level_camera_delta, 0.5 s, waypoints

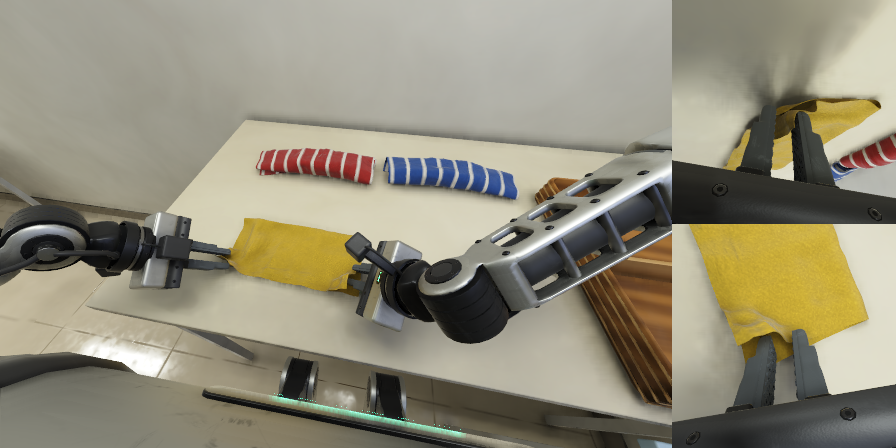R 39 375 178, -38 79 48, 36 -35 86, 16. L -218 374 213, 53 79 31, -3 -35 94, 16. Base. Head 9 51. Camera 400, 0 78 62, 100 0 0

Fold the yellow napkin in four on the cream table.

R509498498494497499499 L491497501497502501500 E500499
